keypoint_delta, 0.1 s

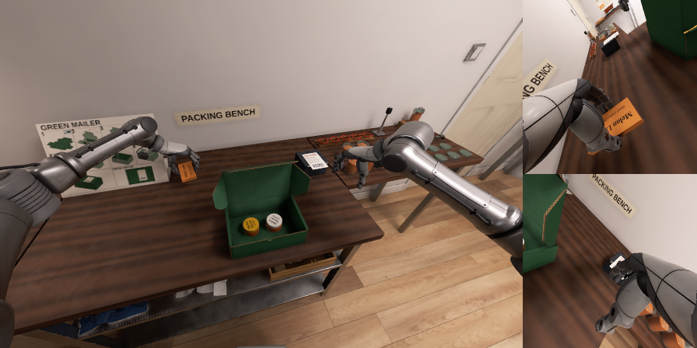R 306 453 495, 0 100 0, -51 0 86, 85, tips 10 0 134, 25 101 136, 6 102 135, -12 102 132. L -314 520 608, 5 100 2, -90 5 -44, 53, tips 13 -14 134, 25 -83 135, 6 -84 135, -11 -83 131. Base. Camera 1385, 0 66 75, 100 0 0

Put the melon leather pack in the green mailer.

R502498496497499504501499496t500501500i500500500m500500500r500500500 L501496496513499507487501495t501488499i499507499m500504498r500500500 B474470530
